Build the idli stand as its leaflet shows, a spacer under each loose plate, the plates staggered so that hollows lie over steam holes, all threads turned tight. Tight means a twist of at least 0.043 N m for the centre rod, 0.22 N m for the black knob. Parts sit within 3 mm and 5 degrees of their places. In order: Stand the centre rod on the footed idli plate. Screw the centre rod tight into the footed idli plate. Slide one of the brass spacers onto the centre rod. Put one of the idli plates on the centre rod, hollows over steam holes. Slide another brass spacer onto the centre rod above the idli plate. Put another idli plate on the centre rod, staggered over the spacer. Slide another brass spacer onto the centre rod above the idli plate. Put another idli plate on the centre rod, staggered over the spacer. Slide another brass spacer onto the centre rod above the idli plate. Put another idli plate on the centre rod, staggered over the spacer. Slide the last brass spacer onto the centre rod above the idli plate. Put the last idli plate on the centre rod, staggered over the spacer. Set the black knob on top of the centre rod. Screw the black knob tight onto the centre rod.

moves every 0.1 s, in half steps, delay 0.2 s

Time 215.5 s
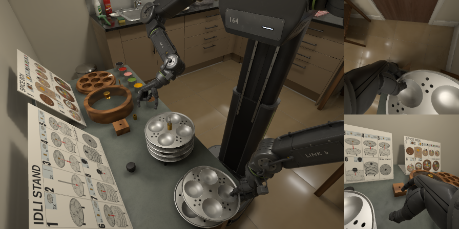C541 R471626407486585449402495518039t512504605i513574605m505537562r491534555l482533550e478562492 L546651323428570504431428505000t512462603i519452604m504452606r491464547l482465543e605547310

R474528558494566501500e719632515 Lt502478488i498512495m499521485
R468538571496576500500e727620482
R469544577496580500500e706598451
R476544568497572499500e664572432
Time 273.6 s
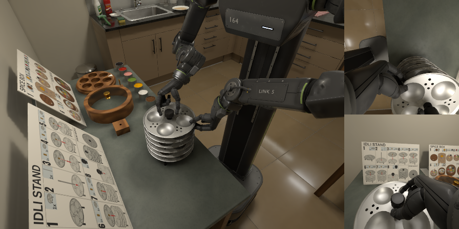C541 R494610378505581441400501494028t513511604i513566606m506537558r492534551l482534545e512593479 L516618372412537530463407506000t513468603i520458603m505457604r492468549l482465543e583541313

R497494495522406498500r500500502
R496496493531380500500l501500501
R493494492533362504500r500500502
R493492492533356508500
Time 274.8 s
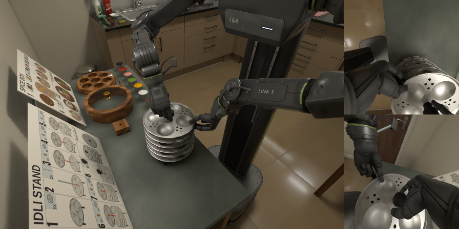C541 R495610377516595525525520405027t513512605i513566606m506537562r492534555l482533550e471564462 L516618372412537530463407506000t513468603i520458603m505457604r492468549l482465543e583542313

R508498509490358530500e477420430
R506498510489358521500e484424438
R503498510491358512500e490426436
R501498509496358505500e496420430
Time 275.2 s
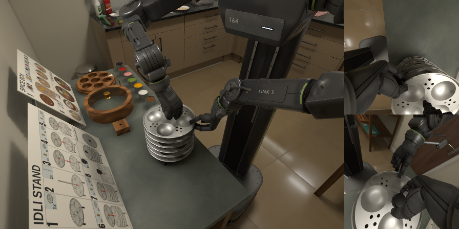C541 R496610377478596520581529449027t513512605i513566606m506537562r492534555l482533550e465550448 L516618372412537530463407506000t513468603i520458603m505457604r492468549l482465543e583542313

R501498509498358501500e502418426
R500498507500358500500e509414422
R498498508500358500500e513420429
R495498508501360502500e521426429
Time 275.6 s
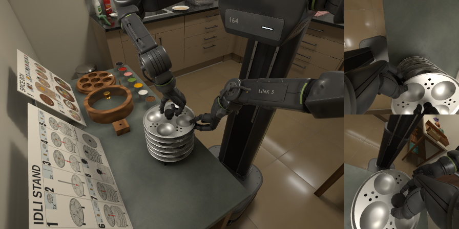C541 R496610378468594494593533518027t513512605i513566606m506537562r492534555l482533550e463538438 L516618372412537530463407506000t513468603i520458603m505457604r492468549l482465543e583541313

R495498508503372501500e520442444
R496498505503390501500e519454454
R498498504502426499500
R499498503500458500500
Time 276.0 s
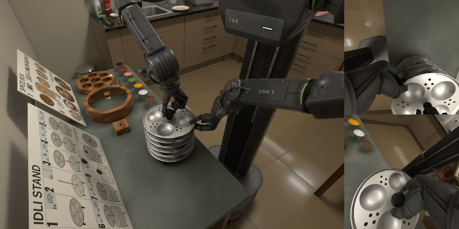C541 R496610378481594473554533577027t513512605i513566606m506537562r492534555l482533550e466526428 L516618372412537530463407506000t513468603i520458603m505457604r492468549l482465543e583541313

hold
hold
hold
hold
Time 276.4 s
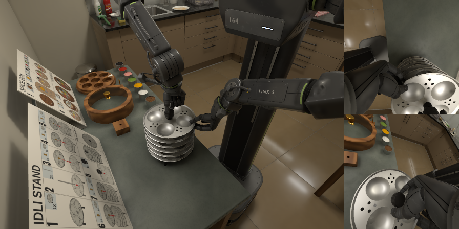C541 R495610378491595469526533591027t513512605i513566606m506537562r492534555l482533550e467522425 L516618372412537530463407506000t513468603i520458603m505457604r492468549l482465543e583541313

hold
R501498502t500505500i500495500
hold
Rt500505500i500494500
Rt500501500i500494500
Rt500503499i500495499
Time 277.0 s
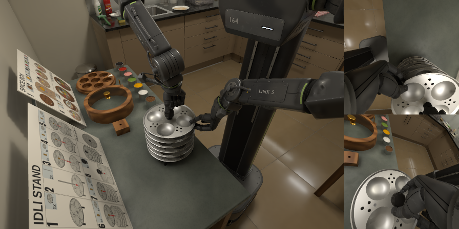C541 R495610378491595469526533591022t513515605i513563606m506537562r492534555l482533550e467522425 L516618372412537530463407506000t513468603i520458603m505457604r492468549l482465543e583541313

Rt501509499i501490498m500500499r500500498l500501499
R501498502t501515497i502486496m500500497l500500498
R501498502500506500500t501515497i502485496r500500497
R503498501500530500500t501516497i502484496m500500497l501500498e498502501
R503498501500558500500m500500497r500500498l501500498
R504498500500594500500r500500498e491502517
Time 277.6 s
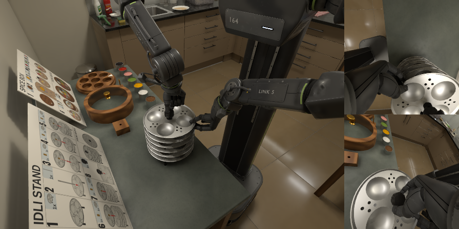C541 R495610378491595469527532591019t512517604i513560605m506537559r492534553l482533548e467522425 L516618372412537530463407506000t513468603i520458603m505457604r492468549l482465543e583541313

R506498499500622500500t503515497m500500497r500500498l500500498
R506498499500642500500e485500530
R505498497500650500500m500500498r500500498l500500498
R505498497500652500500m500500498r500500498
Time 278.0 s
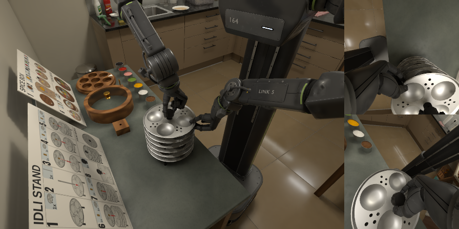C541 R495610377476594477568533566018t511518604i513560605m506537556r492534551l483533546e466523426 L516618372412537530463407506000t513468603i520458603m505457604r492468549l482465543e583541313

R502498496499654498500e487486533
R501498497499654498500
R501498497499654498500e489486532
R499498498499654498500t505515497m500501499r500501499l500501499
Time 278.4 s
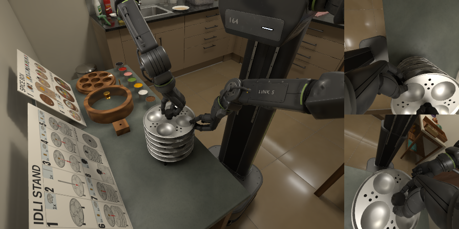C541 R495610377466594503594534494018t511518604i513560605m506537554r492534549l482533544e464522432 L516618372412537530463407506000t513468603i520459603m505457604r492468549l482465543e583542313

R499498498497654499500e485516542
R498496501497654499500
R498498501497654499500
R497498502497654499500
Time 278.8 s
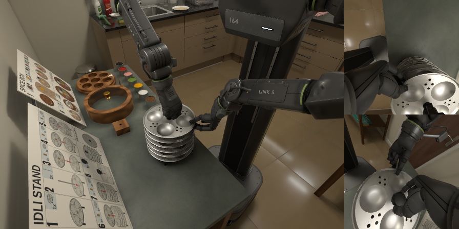C541 R495610377479594527558534426018t511518604i513561606m506538553r492534548l482534543e462520437 L516618372412537530463407506000t513468603i520459603m505457604r492468549l482465543e583542313

R497498502498654501500r499501499l500501500e498538513
R497498502497654502500
R498498504497654502500e506532487
R499498505497654502500e507520477
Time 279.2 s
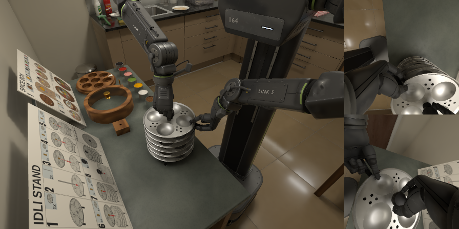C541 R495610377506594534484534407018t512519604i513561606m506538553r492535547l482534543e461526442 L516618372412537530463407506000t513468603i520459603m505457604r492468549l482465543e583541313

R500498504499652503500e512490451
R503498505499640503500e518464433
R503496505501620502500e520452432
R502496503499582503500
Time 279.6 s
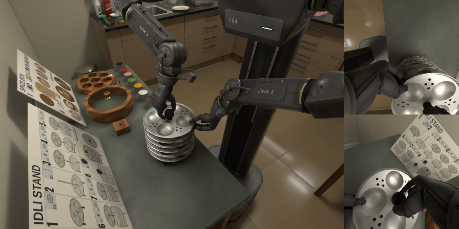C541 R495610377529594518420534450018t512519604i513561606m506538553r491535547l482535543e462529439 L516618372412537530463407506000t513468603i520458603m505457604r492468549l482465543e583542313

R502498503501546502500
hold
R503498501501506502500
hold
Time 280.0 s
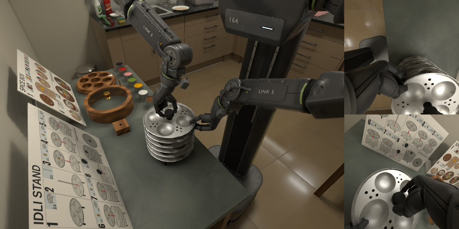C541 R495610378533594504406533489018t512519604i513561606m506538553r491535547l482535543e464523432 L516618372412537530463407506000t513468603i520458603m505457604r492468549l482465543e583541313

hold
Rt504510498i501487497r500501500
Rt501504499i500496499r500501500
Rt500499500i500501500r500499500
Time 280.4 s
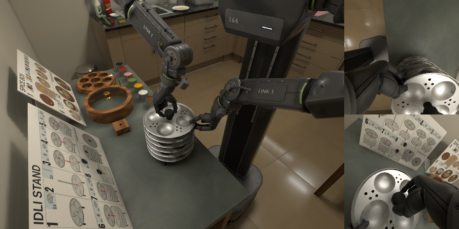C541 R495610378532595503406532491018t512519604i513561606m506538553r491535547l482535543e464523431 L516618372412537530463407506000t513468603i520458603m505457604r492468549l482465543e583541313

Rt500499500r500499500
Rt501498500i501501500
Rt501498500i501502500
Rt500495500i500504500m500500501r500500501l500500501
Rt500496500m500499505l500499503
Ri499501500r500499505
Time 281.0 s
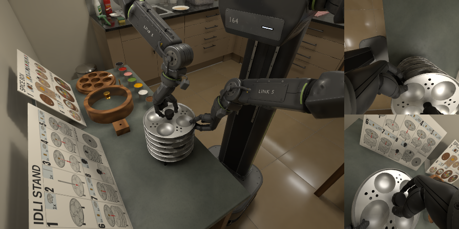C541 R495610377532595503406532490022t512516604i513564606m506538553r491535547l482535543e464523431 L516618372412537530463407506000t513468603i520458603m505457604r492468549l482465543e583541313

Rm500500505r500499504l501498503
R501498502500496500500m500500505l501499503
R503498501500472500500r500500502l501499502
R503498498500442500500m500499503e497480507
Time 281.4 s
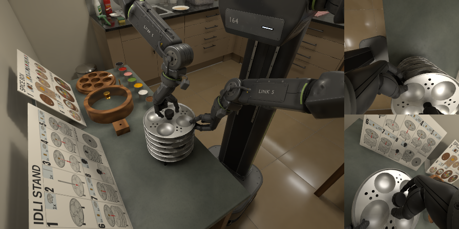C541 R495610377532595503406532490027t512512604i512567606m506537558r491534551l482533546e464523431 L516618372412537530463407506000t513468603i520458603m505457604r492468549l482465543e583541313

R504498495500406500500r500500502l500500502
R506496494500376500500e493482520
R507498496500358500500r500500502e489492532
R508498498500350500500e488504538
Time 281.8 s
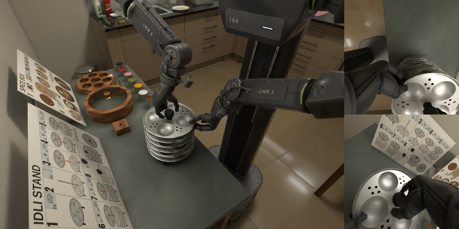C541 R495610377530595512411533467027t512512604i512567606m506536562r491534553l482532549e464521432 L516618372412537530463407506000t513468603i520459603m505457604r492468549l482465543e583541313

R507498500497348499500e491500531
R507498500497348499500e491502528
R507498500497348499500e494500517
R507498500497348499500e498508508 Le500498500
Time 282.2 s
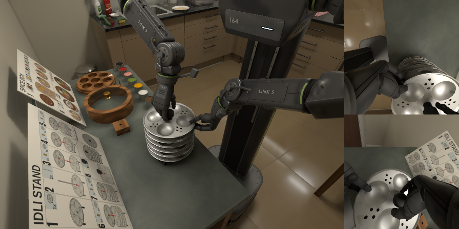C541 R496610377513594531461534414026t512512604i512567606m506536562r492534555l482533550e462520436 L516618372412537530463407506000t513468603i520458603m505457604r492468549l482465543e583542313

R508498502497348499500
R507498503499348498500
R507498503499346498500
R506498506499346498500
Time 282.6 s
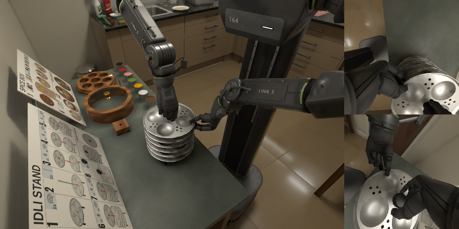C541 R495610377486594531538534414026t512512604i512567606m506536562r492534555l482533550e462520438 L516618372412537530463407506000t513468603i520458603m505457604r492468549l482465543e583541313

R506498506499346498500
R505498509499346498500e510522470
R502498508499346498500e514512461
R502498508502346499500e516508457
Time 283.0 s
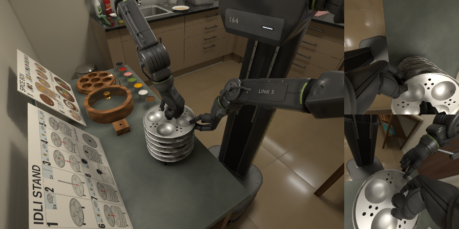C541 R495610377468594511589534470026t512512604i512567606m506536562r492534555l482533550e462523436 L516618372412537530463407506000t513468603i520458603m505457604r492468549l482465543e583541313

R500498507502346499500e519498454
R499498505502348499500e518490456
R497498507500360500500
R496500505501378502500e517488466
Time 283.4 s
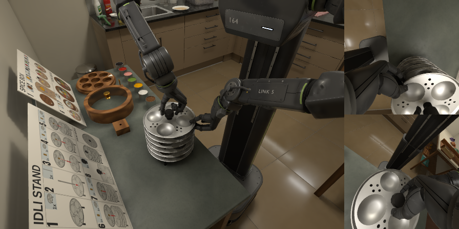C541 R496609377471594484582533547026t512512604i512567606m506536562r492534555l482533550e465525430 L516618372412537530463407506000t513468603i520458603m505457604r492468549l482465543e583541313

R498498504501416502500
hold
hold
hold
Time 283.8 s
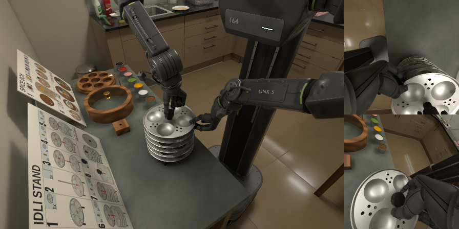C541 R495609377489595470533532589026t512512604i512567606m506536562r492534555l482533550e467523425 L516618372412537530463407506000t513468603i520459603m505457604r492468549l482465543e583541313

hold
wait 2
R502500503t500505500i500495500
R500502504497500499500
Rt500505500i500494500
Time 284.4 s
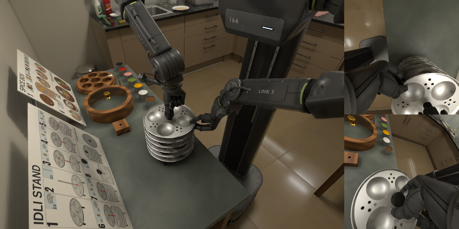C541 R495609377491595469526532591026t512512604i512566606m506536562r492534555l482533550e467523424 L516618372412537530463407506000t513468603i520458603m505457604r492468549l482465543e583541313

Rt500504500i500493500
Rt501502500i501496499
Rt501508499i501491498m500500499r500500499l500500499
Rt501514497i502486496m500500497r500500497l501500498
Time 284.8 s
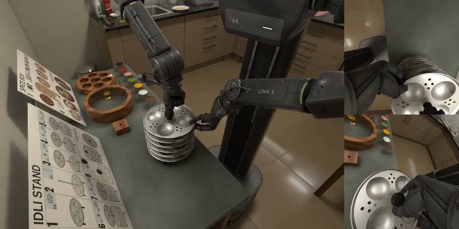C541 R495610378491594468526533591020t512516605i512561606m506536562r492534555l482533550e467523425 L516618372412537530463407506000t513468603i520458603m505457604r492468549l482465543e583541313

R501500502500504500500t501516496i502485496
R503500501500528500500t501516496i502484496m500500497l501501498
R504498500500558500500m500500497r500500498l501500498
R504498500500596500500t502515497r500500498e491508520
R506498499500624500500t503515497m500500497r500500498l500500498
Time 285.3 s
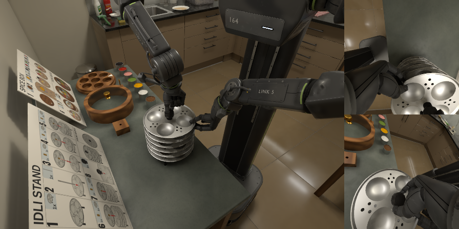C541 R495610378489594469532533589018t512518604i513560605m506536559r492534553l483533548e467523425 L516618372412537530463407506000t513468603i520459603m505457604r492468549l482465543e583541313

R506498499500640500500e487502529
R505498497499648498500m500500497r500500498l500500498
R504498495499652498500e485494537
R502498496499654498500
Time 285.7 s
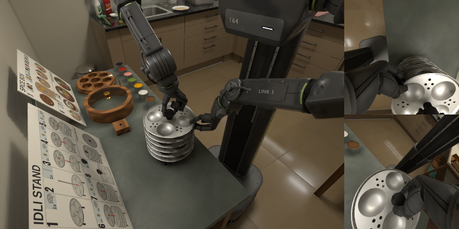C541 R495610377472594482579533551018t512518604i512560605m506536555r492534550l482533545e465524428 L516618372412537530463407506000t513468603i520459603m505457604r492468549l482465543e583541313

R501498497499654498500m500501499r500501498l500501499e490480530
R501498497499654498500
R499498498498654497500e488494535
R499498498498652497500
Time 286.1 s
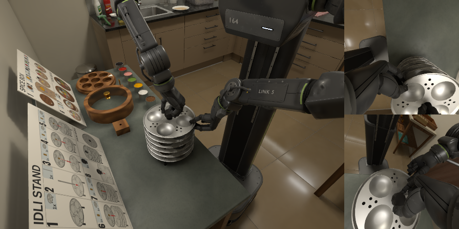C541 R495610377467594509591534475018t511518604i512560605m506537553r492534548l482533544e463523434 L516618372412537530463407506000t513468603i520459603m505457604r492468549l482465543e583541313

R497498499498652497500
R498498501497652499500
R497498502498654501500
R497498502498654501500e496534516
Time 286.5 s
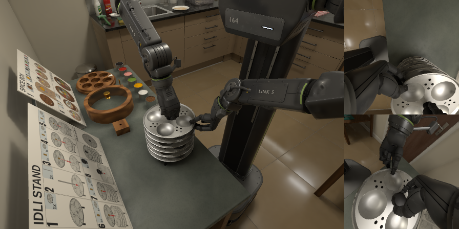C541 R495610377485594530542533416018t511518604i512561605m506537553r492534548l482534544e461522439 L516618372412537530463407506000t513468603i520459603m505457604r492468549l482465543e583541313

R495498503498654501500
R496498505498654501500e504530491
R499498505498654501500e507522477
R499498505498652501500e513498455
